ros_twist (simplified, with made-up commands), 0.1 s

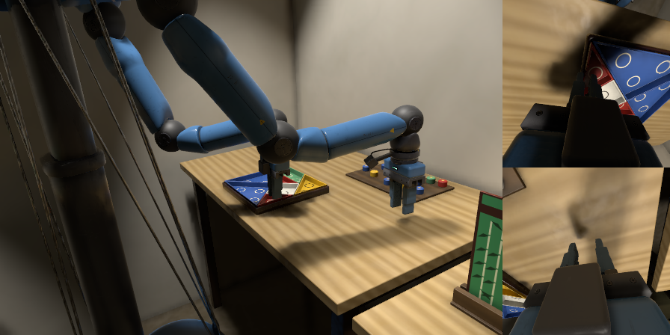R 544 -433 55, 0 0 -100, -31 -95 0, 35. L 380 -118 53, 2 11 -99, 17 98 11, 12. Base. Camera -239 -899 485, 54 78 -33, 80 -59 -9

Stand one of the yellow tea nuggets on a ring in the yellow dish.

right_twist: {linear: {x: 0.000, y: 0.000, z: 0.000}, angular: {x: 0.00, y: 0.00, z: 0.00}}
right_gripper: {position: 0.035}
left_twist: {linear: {x: 0.024, y: 0.046, z: 0.027}, angular: {x: -0.01, y: -0.01, z: 0.43}}
left_gripper: {position: 0.052}
cmd_vel: {linear: {x: 0.000, y: 0.000}, angular: {z: 0.00}}
